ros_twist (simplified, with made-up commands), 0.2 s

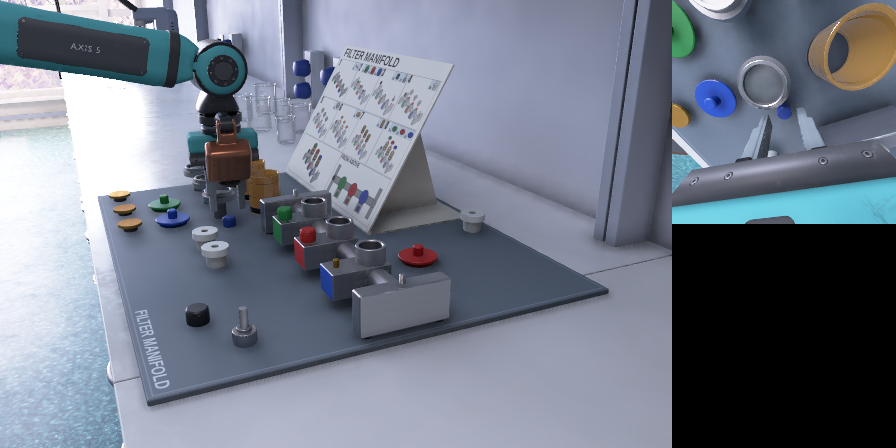R 779 29 51, 0 0 -100, 99 -11 0, 36. Base. Camera 571 -1005 391, 34 87 -35, 93 -37 -2

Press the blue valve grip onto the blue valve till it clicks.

twist: {linear: {x: -0.001, y: -0.009, z: -0.057}, angular: {x: 0.00, y: 0.00, z: 0.00}}
gripper: {position: 0.036}
cmd_vel: {linear: {x: 0.000, y: 0.000}, angular: {z: 0.00}}
